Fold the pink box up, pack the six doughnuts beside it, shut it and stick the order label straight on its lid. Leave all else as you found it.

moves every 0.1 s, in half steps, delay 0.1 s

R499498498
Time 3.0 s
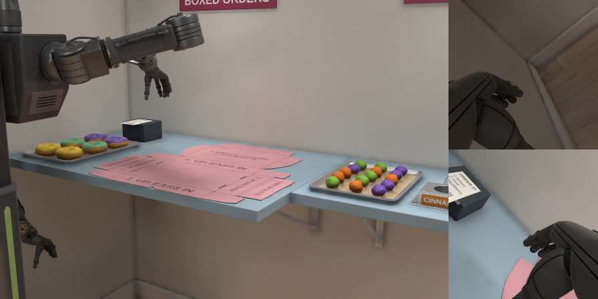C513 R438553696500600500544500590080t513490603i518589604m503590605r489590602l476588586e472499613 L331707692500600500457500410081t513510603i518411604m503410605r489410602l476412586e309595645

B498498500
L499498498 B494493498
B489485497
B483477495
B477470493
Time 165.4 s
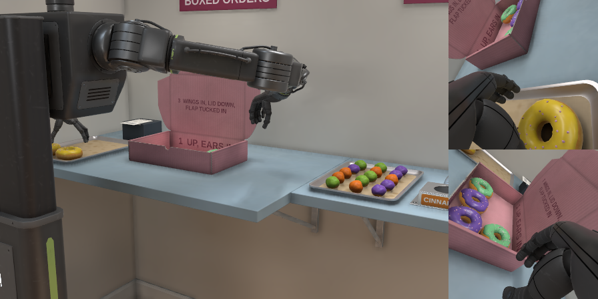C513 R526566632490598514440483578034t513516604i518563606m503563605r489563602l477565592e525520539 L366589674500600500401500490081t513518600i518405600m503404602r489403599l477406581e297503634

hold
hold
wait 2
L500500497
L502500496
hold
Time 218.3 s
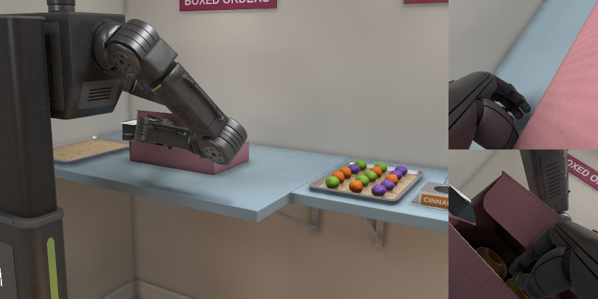C513 R450583652511574567512433573000t511536602i519541605m504542605r490539601l477544592e498564553 L489599698505600503415505448031t514483604i517439606m503439605r489439603l477438592e405530652

R507500512 Lt500502501
Rt501501500
R501500502
hold
Lt500501500
hold
Lt501500500
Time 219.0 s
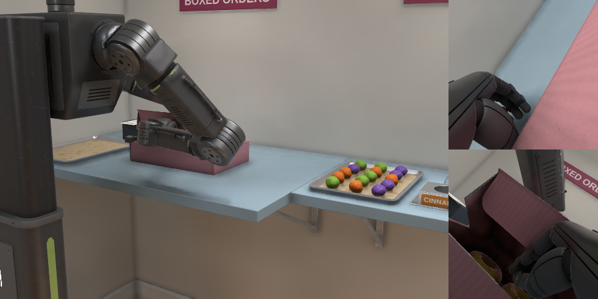C513 R451583654512570570512429569000t511536602i519541605m504542605r490540601l477544592e497565554 L489599698505600503415505448032t512484605i517439606m503439605r489439603l477438592e404530653

R495498491497500500500t500498500i500503501m500501500r499505501l499502500 Lt501500500
R485496476494498502500t500488502i501512503m499511502r499513502l498508501
R478494461491496502500t500477502i501523502m500521502r499522502l499521501 Lt501500500
R472492453t500476501i501524501m500522500r499521501l501524500
R469486450494498499500t501483500i499517499m500514499r500516500l501516499e503502487 Lt501499500
R466484450494500499500t501486500i499508498m500508498r501509498l501508499
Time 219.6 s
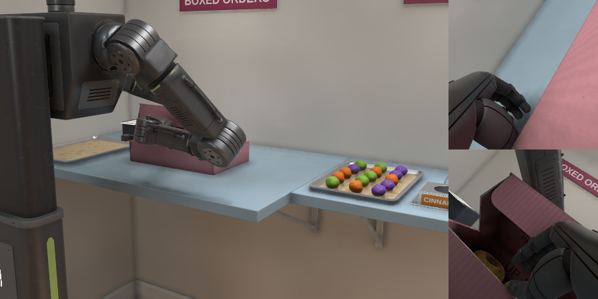C513 R448582648511573568511431572034t511517604i520564608m503562606r489561603l476565593e497565551 L489599698505600503415505448031t513483605i517439606m503439605r489439603l477438592e404530653

R464476447497500500500t501496500m500504499r502510498
R460470439500500500500i499501499m500502500r501508498
R470462436503500500500t500501500r500503500e484520462
R493452441503504500500t501502500i499500499r499498501e484524446 Lt499500500
R508446457510508497500t500502501r499496501e474528444
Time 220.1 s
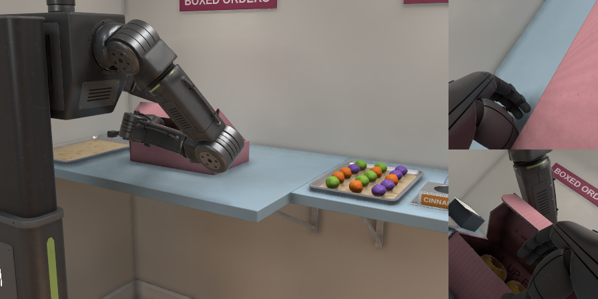C513 R441577637510573567511432572046t512509604i518568606m503568605r490572601l476570592e496568547 L489599698505600503415506448030t513482605i517439606m503439605r489439603l477438592e404530653

R511444475520514493500e460534455
R505442493531520490500e443538469
R502442506535524489500e433540482
R507444518531522490500e437532496
R516450528e453524506
